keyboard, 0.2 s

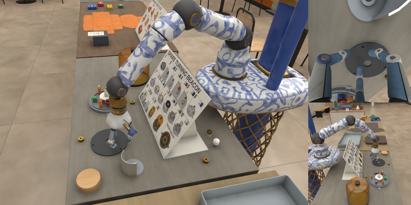R -112 685 659, -3 100 1, -99 -2 -11, 51, tips 0 -34 147, 29 17 146, -29 17 146. Base. Camera 722, 2 60 80, 100 -4 0

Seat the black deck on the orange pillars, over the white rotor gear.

> a3 r1 w4 k1 e11 l1
